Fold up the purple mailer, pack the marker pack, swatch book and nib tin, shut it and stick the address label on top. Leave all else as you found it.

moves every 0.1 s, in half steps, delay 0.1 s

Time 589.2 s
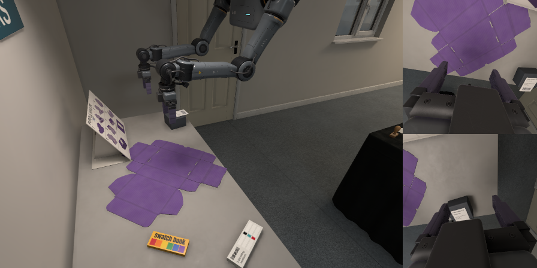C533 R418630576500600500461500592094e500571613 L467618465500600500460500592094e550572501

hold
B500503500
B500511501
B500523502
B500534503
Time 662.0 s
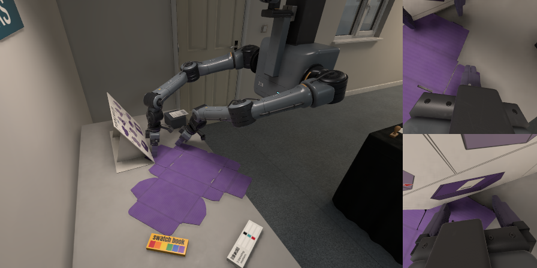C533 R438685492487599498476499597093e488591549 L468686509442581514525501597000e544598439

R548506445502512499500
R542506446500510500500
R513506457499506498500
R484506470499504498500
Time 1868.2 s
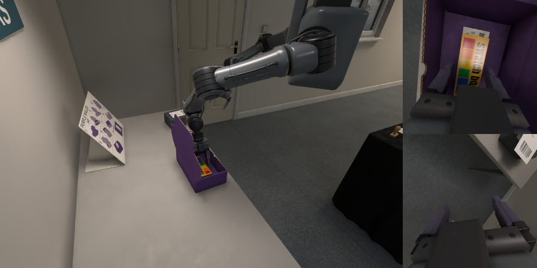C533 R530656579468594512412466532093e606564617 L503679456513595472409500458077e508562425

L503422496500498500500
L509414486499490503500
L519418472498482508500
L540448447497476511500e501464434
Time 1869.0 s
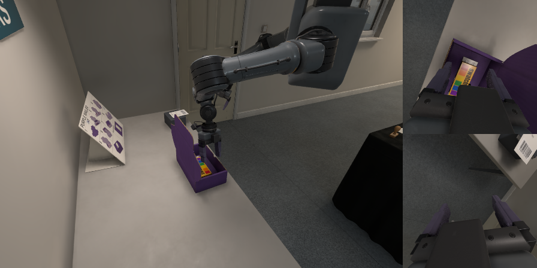C533 R530656579468594512412466532093e606564616 L516657438508596472425488435077e507548401

L566504415497460515500
L562504415498460517500
L555504412499458519500
L546506408499456519500
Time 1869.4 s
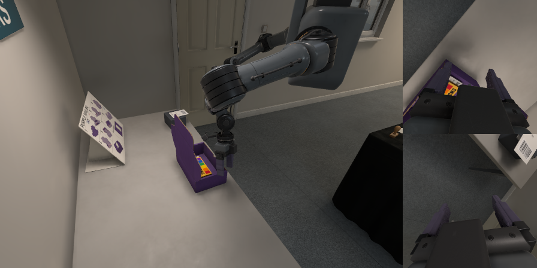C533 R530656579468594512412466532093e606564617 L529657422505596473447479418077e515549382

L534508401499456519500e572488405
L516512399500454521500e591488402
L502514397500454521500e611492398
L488514396501454520500e615484414
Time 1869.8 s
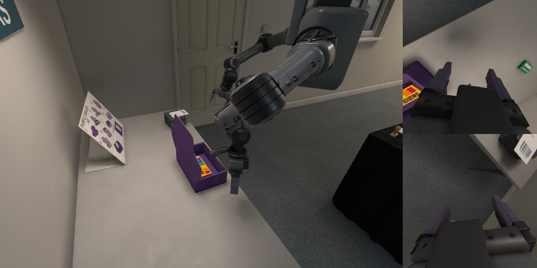C533 R530656579468594512412466532093e606564617 L536659400500596473482474405077e532547360

L473516397502454521500
L466516401502454521500
L465516403504454520500
L463516404504456520500
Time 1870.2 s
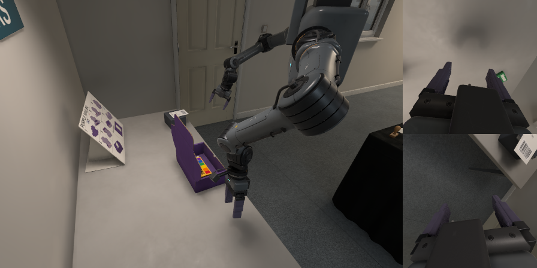C533 R530656579468594512412466532093e606564617 L530663375494596473525475406077e554543345

L462516402504458520500
L462518402506460520500
L462516402505460518500
L465516403506462515500
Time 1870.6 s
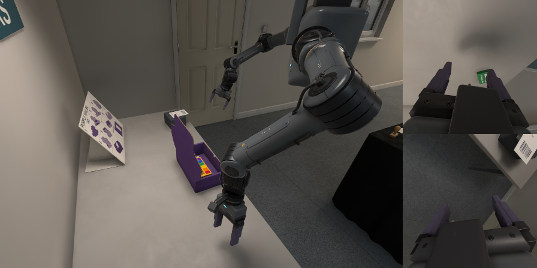C533 R530656579468594512412466532093e606564617 L522667353488596474557485419077e564539341

L463516404506466515500
L465516408505470513500
L469514415504476512500
L472512426503482510500
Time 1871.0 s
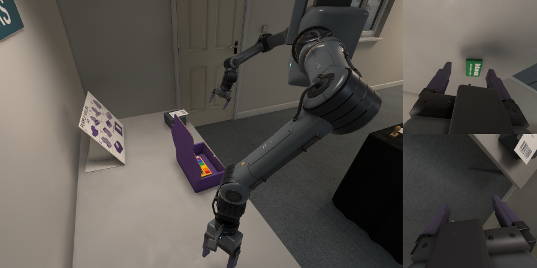C533 R530656579468594512412466532093e606564617 L514671331485596474577495436077e564539341

L478510441502486508500
L486508460502490504500
L490504473501494502500
hold
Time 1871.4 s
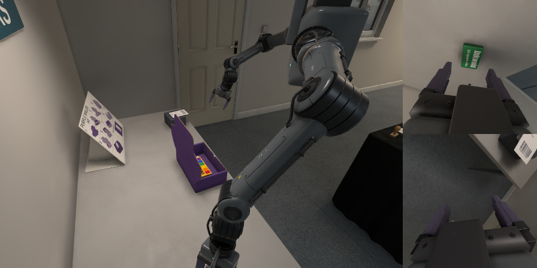C533 R530656579468594512412466532093e606564617 L509673320483595475583499444077e560541343

hold
L500500500
hold
L499504498
L498520496
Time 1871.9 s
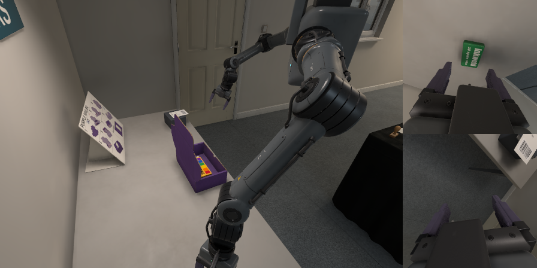C533 R530656579468594512412466532093e606564617 L509673319483595475583500444077e560542343

L498536492
L496548493
L498552496
L499544498
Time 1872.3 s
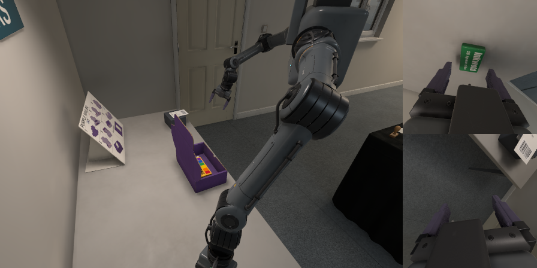C533 R530656579468594512412466532093e606564616 L508680317483595475583500444077e554546346

L502530499e488526511
L500514500e497516504
L500504500498502501500
hold
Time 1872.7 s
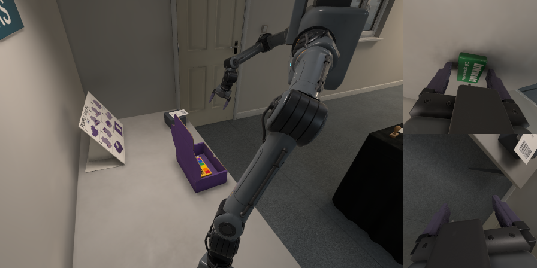C533 R530656579468594512412466532093e606564616 L509687317483595475583500444077e550552349

L502500499500500500460
L502500499500500500460
L500500500500500500460
hold
hold
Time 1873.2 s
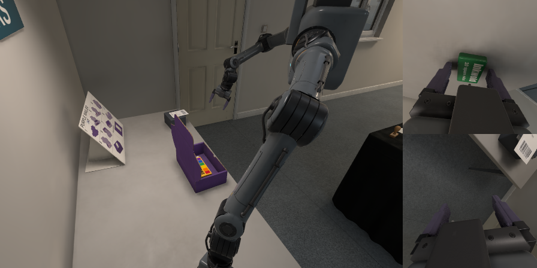C533 R530656579468594512412466532093e606564616 L509687317483595474582500443077e550552349

L500500500500500500460
L500500500500500500460
L500500500500500500490
L500496500500500500490
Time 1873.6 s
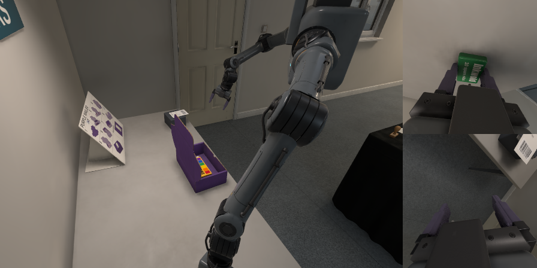C533 R530656579468594512412466532093e606564616 L508687317483595474582500443051e550552349

L500478500500500500490
L499458498500498500500
L499436498500496500500
L502420504500492500500
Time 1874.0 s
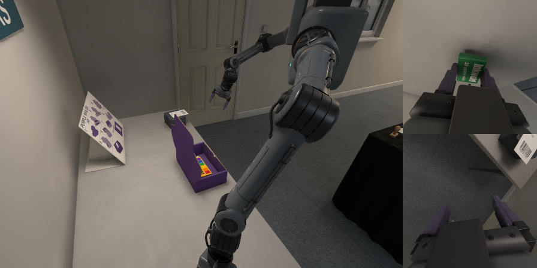C533 R530656579468594512412466532093e606564617 L508682317483595474583500444051e553548346

L506412520500488500500
L510414540502486499500
L514440569502484499500
L519470592500480500500
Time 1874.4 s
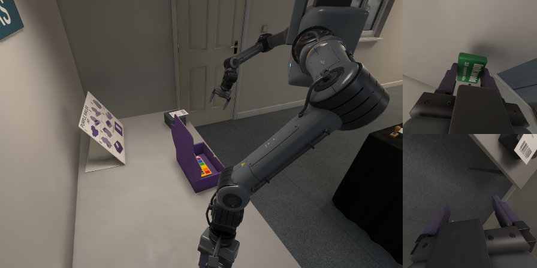C533 R530656579468594512412466532093e606564616 L510664322485595473587500451051e565537341

L522490606500478500500
L523496608500478500500
L524498605500478500500
L524500605500476500500
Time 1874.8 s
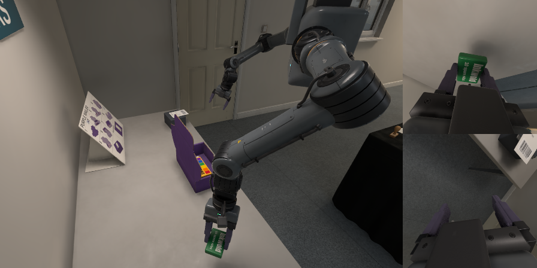C533 R530656579468594512412466532093e606564617 L515659346489595470595501468051e566536341

L524500605501474497500
L524498605501474497500
L522496606500474500500
L525498607500474500500e428534538
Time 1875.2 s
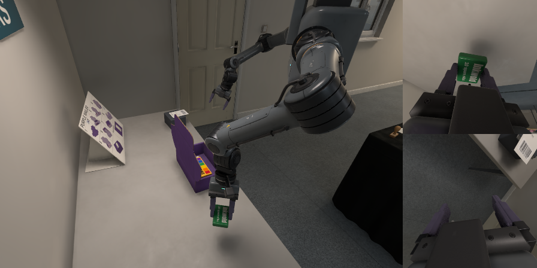C533 R530656579468594512412466532093e606564616 L521659370496595469599500486051e556541344

L522498606500474500500
L518498606500474500500
L514500608499474498500
L503500609500474500500e411526583
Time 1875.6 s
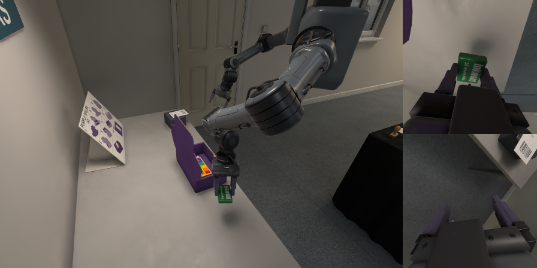C533 R530656579468594512412466532093e606564616 L525658394501595469600500506051e539550354

L490498609500474500500e406506597
L476498605500476500500e412490603
L467498601500478500500e422480609
L458498597500478500500e434472607
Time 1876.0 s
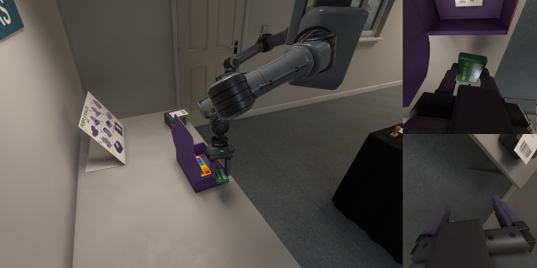C533 R530656579468594512412466532093e606564616 L522658417507595470597501524051e520552375

L450500594502480499500e450482603
L446500594502482499500e461482598
L448504591500486500500e471492595
L451508587500490500500
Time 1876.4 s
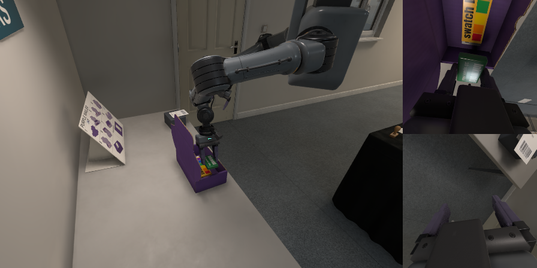C533 R530656579468594512412466532093e606564616 L511658438512595471592500538051e508547399

L462516574500494500500
L471522556
L481522537501500502500
L488516524
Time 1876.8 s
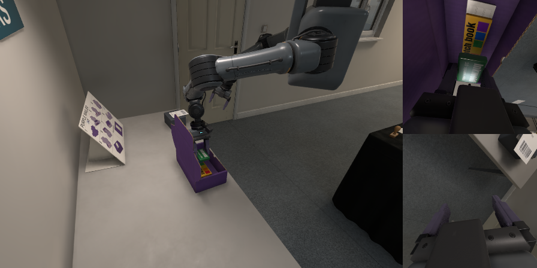C533 R530656579468594512412466532093e606564617 L503662453513595471591500542051e505551416

L493508513
L498502505
hold
hold
hold
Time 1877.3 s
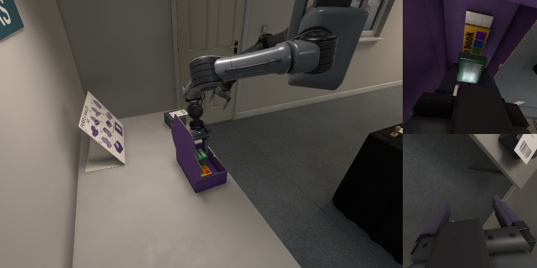C533 R530656579468594512412466532093e606564617 L502663456513595472591501542051e505552420

hold
L499500498
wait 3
L500520500
L500544500
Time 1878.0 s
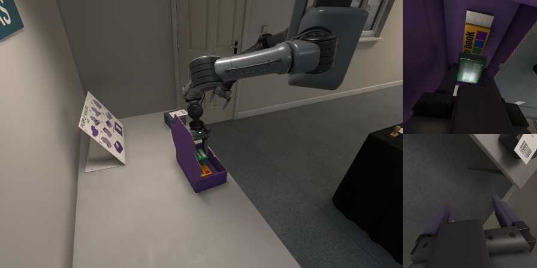C533 R530656579468594512412466532093e606564617 L502663456512595472591501542051e505552419

L500554500
L500554500
L499544498
L499532498500500500516e505512513
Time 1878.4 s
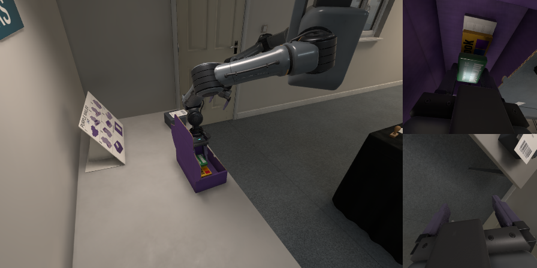C533 R530656579468594512412466532093e606564617 L502674456513595471591500542051e507560423

L498516501e503504510
hold
hold
hold
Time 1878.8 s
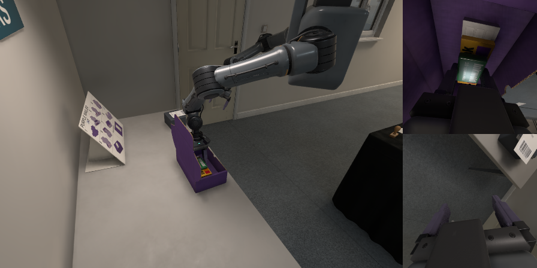C533 R530656579468594512412466532093e606564616 L502678456513595472591500542051e508562425

hold
L500498500
L500482500
L500462500
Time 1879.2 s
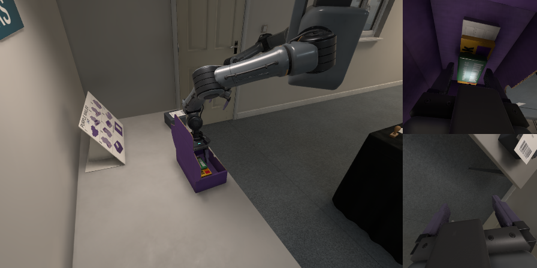C533 R530656579468594512412466532093e606564616 L502678456513595472591500542067e508562425

L500444500
L504436503
L514448506
L527466513
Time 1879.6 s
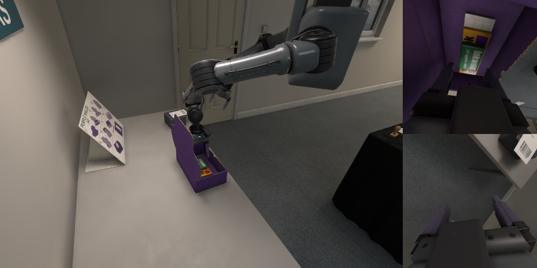C533 R530656579468594512412466532093e606564616 L502667456513595472591500542067e506555421

L533484514
L526496511
L513500507
L504500503
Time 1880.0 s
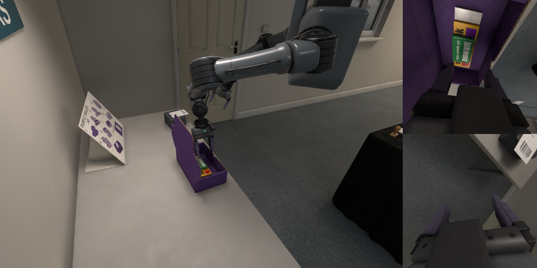C533 R530656579468594512412466532093e606564617 L508663458513595472591500542067e505553420

hold
hold
R500496500 L500496500e499492503
R500482500e500482500 L500484500e498476501
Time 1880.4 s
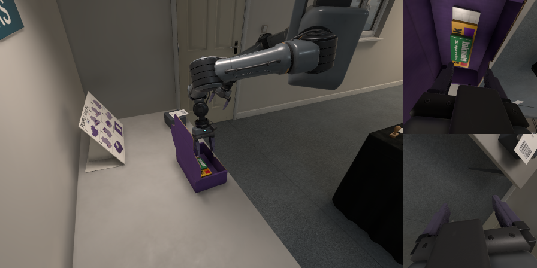C533 R530656579468594512412466532093e606564616 L509663459513595471591500542067e505553420

R500466500e500466500 L500468500e500464500
R500456500e500456500 L500454500e499454498
R500450500e500454500 L500448500e498452496
R500450500e501456502 L500450500e498454496
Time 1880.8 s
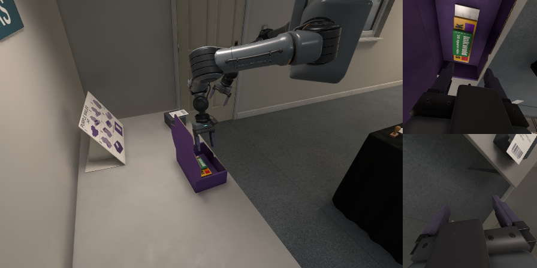C533 R530648579468594512412466532093e606557617 L509654459513595472591500542067e505546421

R498456501e500460500 L500458500e499458498
R500468500e499464498 L500468500e500464500
R500484500e499474498 L500484500e502476504
R500496500
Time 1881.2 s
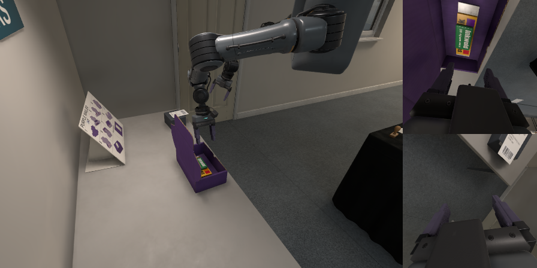C533 R530639579468594512412466532093e606548617 L509646459513595472591500542067e505537420

hold
hold
hold
hold
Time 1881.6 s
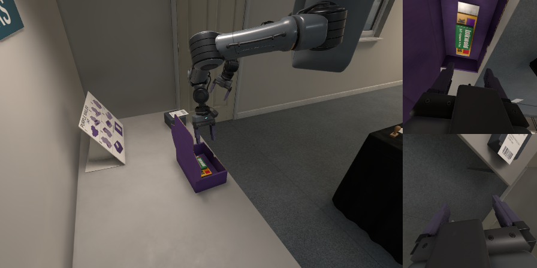C533 R530639579468594512412466532093e606547617 L509646459513595471591500542067e505536421

B500499504
B501497513
B503494524
B504490535
B504488546
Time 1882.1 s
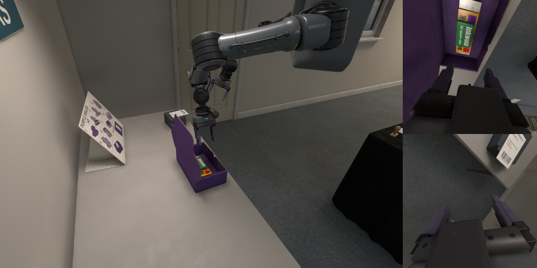C533 R526639577468594511411466529093e601547617 L510646456514595472589500545067e507536418

B505486555
B507484562
B507482568
B508481573
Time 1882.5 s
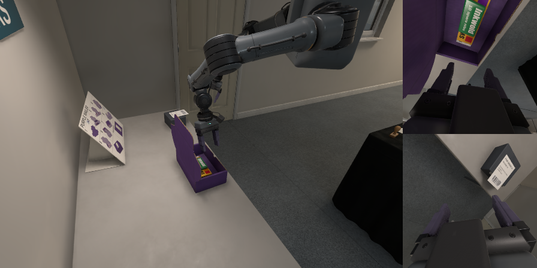C533 R513639569466594506407466516093e577547619 L514646447518595474582500557067e518536407

B508480575
B508480575
B508481575
B508482573
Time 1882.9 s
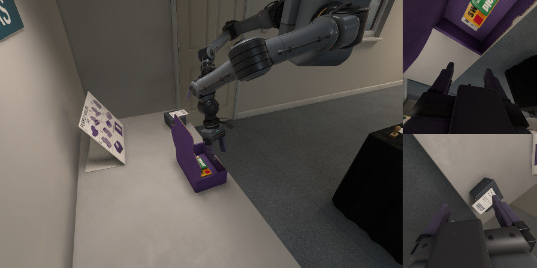C533 R493639552466594498406466495093e545547616 L522646433523595479567500574067e536536396

B507483568
B506484561
B505486554
B505488545
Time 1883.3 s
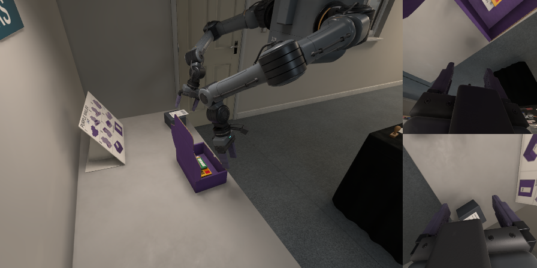C533 R478639530467594490410466473093e517547606 L534646421527595485547500588067e554536389

B504491535
B502494523
B501497512
hold
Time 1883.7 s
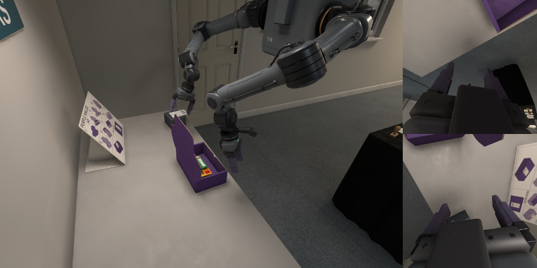C533 R473639518468594487414466463093e503547598 L540646417529595488537500593067e564536387

hold
hold
hold
hold
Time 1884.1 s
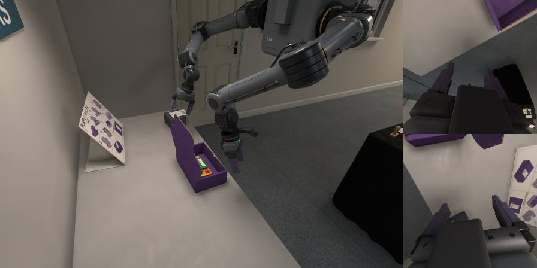C533 R473639518469594487414466462093e502547597 L541646417529595488537500593067e564536387

L482500509504508503483
L462498513507518505500
L447494494512528510500
R498500496500500500460 L443494469514538513500
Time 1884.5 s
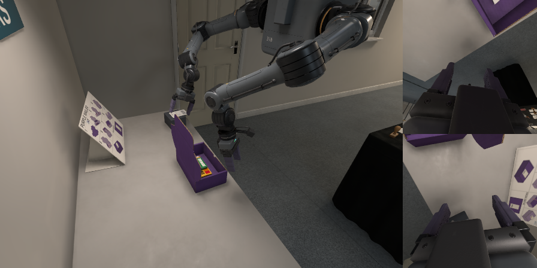C533 R473639518469594487414466462093e502547598 L535645418525596490545498589066e563535388

R491502482502500495460 L448494453515542515500
R481504472505500488460 L449492450516544517500
R469508458509498482500 L448492448514546518500e519474476
R465510446512496476500 L448492448509546518500
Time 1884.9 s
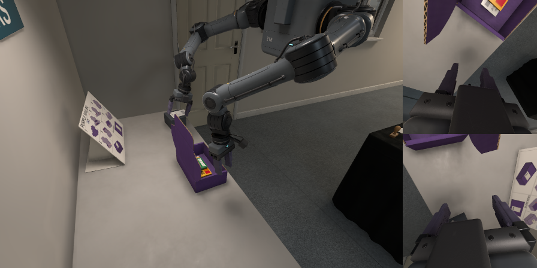C533 R470640514474596489412472461090e500548593 L524644408511599495572495569050e566531384

R466510432514498470467 L437492454508544519500
R474508421514498470500 L430494467507540517500
R495506421509498479500 L438498503503524510500
R511506431 L453502539
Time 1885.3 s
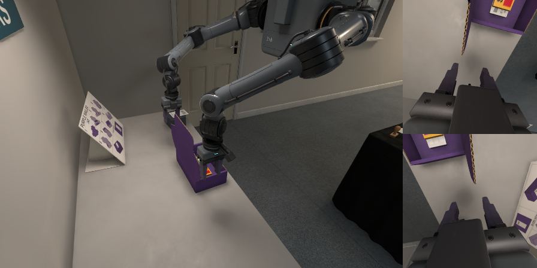C533 R463642498496600497409495458050e493550567 L510642399498600498590503544050e568528382

R518506448502500499500 L468506551
R516504458 L479504541500500500500
R511502465 L484502529
R507502476500500500460 L487502523500500500460e484500517
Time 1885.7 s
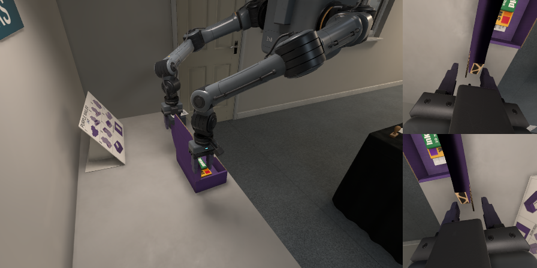C533 R467643486498600499410497458049e493551553 L503643409498600499591503542050e561530389

R505500488500500500460 L494500514500500500460e489498510
R503500496500500500464 L498500505500500500460e497498504
R499500498 L500500500
L500500500500500500460
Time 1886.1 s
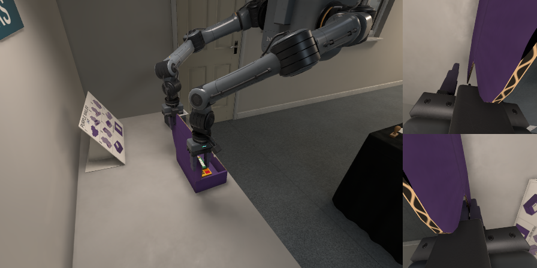C533 R468643484498600499410497457006e493552550 L502643411498600499591503542039e559530391

L500500500500500500468
hold
hold
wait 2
R504500500500510500500 L503500501500490500500
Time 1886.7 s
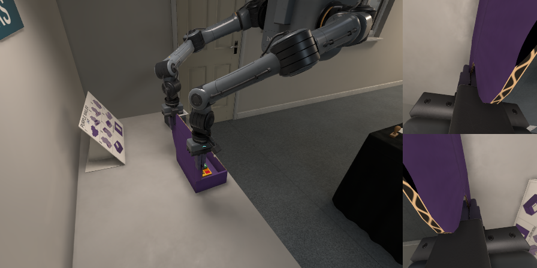C533 R467643484498600499410497457006e493551549 L501643411498600499591503542006e559530391

R508500502500520500500 L508500502501480502500
R514502504500532500500e497492506 L513500507501468502500
R516502505500542500500e496490509 L515500510502458499500
R520502503497550499500e497494511 L514500513502450499500
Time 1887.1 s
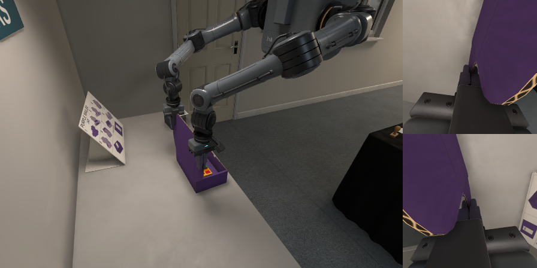C533 R469643484497600499405497467006e493551550 L503643412497600499586503552006e561531390

R522502502499554498500e498496505 L516502517501446502500
R524502499499554498500e502502504 L515502519501444502500
R523502497499556498500e499498503 L511500521503446501500
R524502494499556498500e499498498 L508500523503446501500
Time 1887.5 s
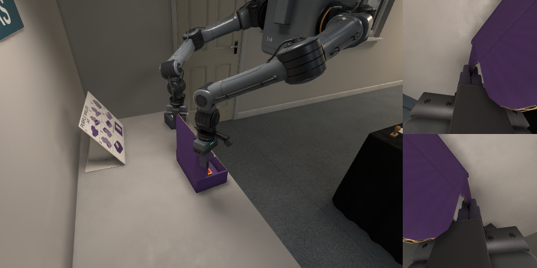C533 R473644485497600499400497505006e492550552 L506644414497600498560503580006e563534387

R522502491499554498500e500498496 L506500524503444501500
R521502489497554499500e500498491 L504500525503444501500
R519502485497556499500e502502490 L502502526503446501500
R518500483499556498500e501498484 L498502526503446501500
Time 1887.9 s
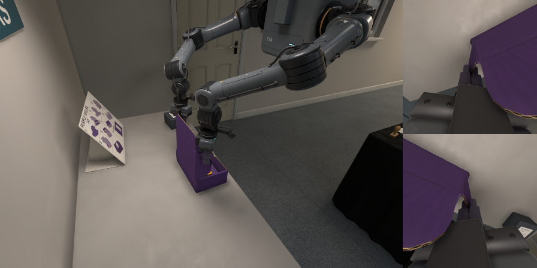C533 R478644484497600499414498551006e492550552 L508644419497600498515502599006e565538387

R516502483499554498500e501500486 L496500527503446501500
R513502482497552499500e504508486 L495500525502448499500
R513502482497550499500 L494502523503452501500
R512504485495542503500 L496504522500460504500
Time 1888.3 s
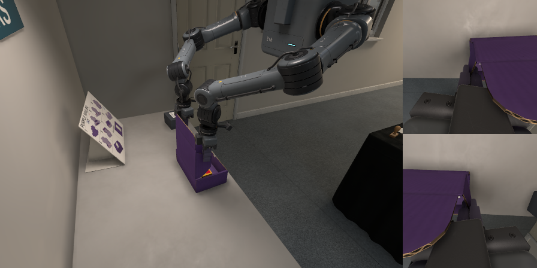C533 R482644480497600499443499582006e493550549 L508644424497600498474501596006e564541389

R513506491493532508500 L503506519498470508500
R519512501491516516500 L512512519493484517500
R524518507486504525500 L522518516489496526500
R530526514484500533500 L530528518485500535500e533518478
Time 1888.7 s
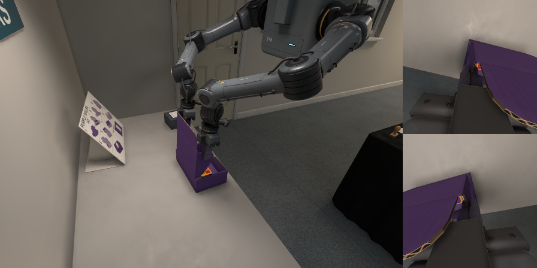C533 R484644478492600496464500593006e494554552 L508644427492600496452500588006e566545388

R533534514480500540500 L533534519482502539500
R532538513480498543500 L532540517481502542500
R531538511481498542500e511516533 L529540516481502542500e541548492
R527536508482500539500e496492500 L525538514483502536500e519532501
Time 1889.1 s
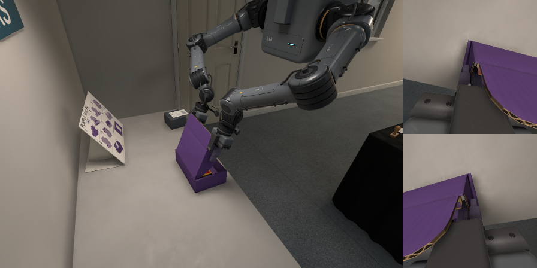C533 R491651481462591482464503593006e497560563 L515650431461590482452497588006e574550384

R521534509483500536500 L519536510486500533500e479506520
R514526509488498529500 L513528507487500527500e461496530
R506518508491498521516e492486443 L509522504490502519500e466500529
R502510504495498512500 L505514502494502510500e481502519
